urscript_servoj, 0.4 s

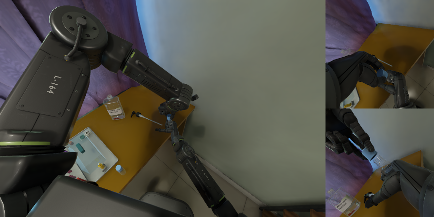R joints 6 8 -44 92 -53 -7 147, 477 115 869, 26 96 -8, 97 -25 6, 29, tips 13 -12 103, 17 31 56, 5 30 55, -9 27 50, -20 33 46. L joints 115 14 -129 109 84 -73 142, 474 74 944, -9 -13 -99, -64 -75 15, 16, tips 11 -24 104, 20 -52 105, 5 -54 105, -9 -36 47, -18 -35 43. Torso joints 730. Base. Head 14 49. Camera 129 20 1397, 64 16 -75, 25 -97 0
servoj([0.1099, 0.1340, -0.7723, 1.6131, -0.9188, -0.1186, 2.5697]) # right
rq_move(162) # right
set_thumb([0.013, -0.012, 0.103]) # right
set_index([0.017, 0.031, 0.056]) # right
set_middle([0.005, 0.030, 0.055]) # right
set_ring([-0.009, 0.027, 0.050]) # right
set_little([-0.020, 0.033, 0.046]) # right
servoj([2.0139, 0.2389, -2.2557, 1.9084, 1.4711, -1.2750, 2.4740]) # left
rq_move(205) # left
set_thumb([0.011, -0.024, 0.104]) # left
set_index([0.020, -0.052, 0.105]) # left
set_middle([0.005, -0.054, 0.105]) # left
set_ring([-0.009, -0.036, 0.047]) # left
set_little([-0.018, -0.035, 0.043]) # left
set_torso([0.730])
set_base([0.000, 0.000, 0.0000])
set_head([0.2509, 0.8489])

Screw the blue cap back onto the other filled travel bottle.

rq_move(147) # right
set_index([0.017, 0.035, 0.051]) # right
set_middle([0.004, 0.035, 0.051]) # right
set_ring([-0.010, 0.031, 0.043]) # right
set_little([-0.016, 0.033, 0.046]) # right
servoj([1.9806, 0.2230, -2.2580, 1.8700, 1.4888, -1.2769, 2.4399]) # left
rq_move(253) # left
set_thumb([0.014, -0.042, 0.098]) # left
set_index([0.018, -0.041, 0.102]) # left
set_middle([0.004, -0.047, 0.102]) # left
set_ring([-0.009, -0.035, 0.047]) # left
set_base([0.000, 0.000, -0.0001])
set_head([0.2483, 0.8484])
